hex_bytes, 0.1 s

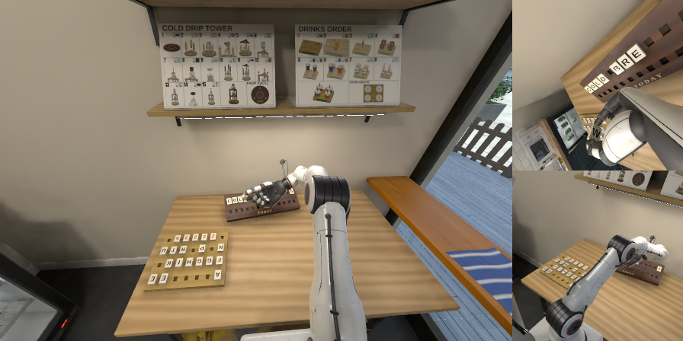R -44 599 653, -90 -12 -41, -25 92 29, 18, tips 21 39 176, 22 94 177, 9 64 89, -15 61 79, -31 60 72. Base. Camera 805, 0 57 82, 100 0 0

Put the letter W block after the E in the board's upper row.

8307FF7887A07C0615FA3800800800800800800800800800800800800800800800800800800
